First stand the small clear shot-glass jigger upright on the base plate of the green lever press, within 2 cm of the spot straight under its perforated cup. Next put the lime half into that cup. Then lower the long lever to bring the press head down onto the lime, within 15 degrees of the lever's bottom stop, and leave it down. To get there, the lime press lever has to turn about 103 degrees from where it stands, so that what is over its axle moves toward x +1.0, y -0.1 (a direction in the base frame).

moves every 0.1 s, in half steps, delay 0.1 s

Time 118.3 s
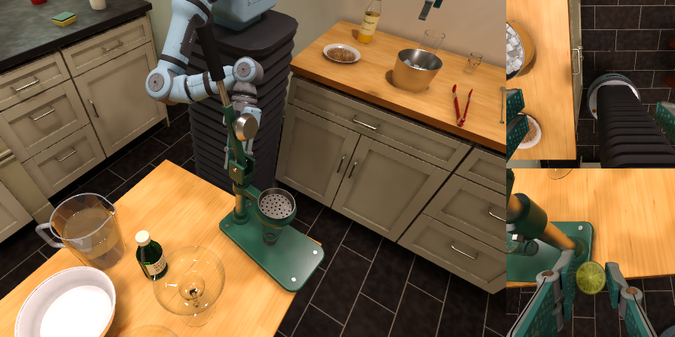C548 R500642383490577437422533553030e451620431 L638586495500600500445500417120e590546526

R572442454491486495500
R568440450493490496500
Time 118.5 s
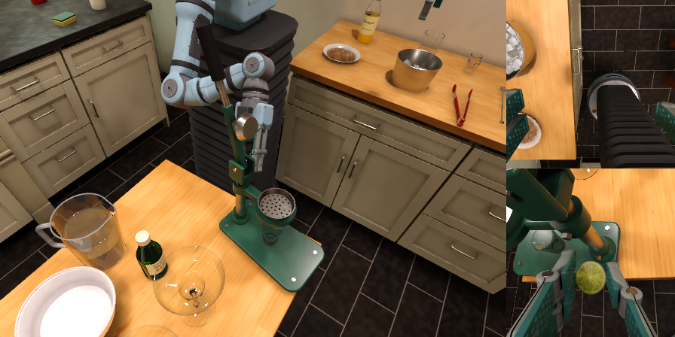C548 R508636379495576435420536548030e461622430 L638586495500600500445500417120e590546526

R559438445496494500500
R550438436498496504500
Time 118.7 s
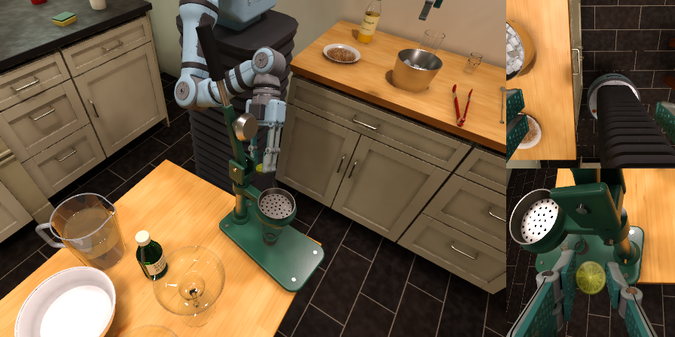C548 R516630373498575434419537545030e471621428 L638586495500600500445500417120e590546526

R533448429506500510500
R519458426514504516500
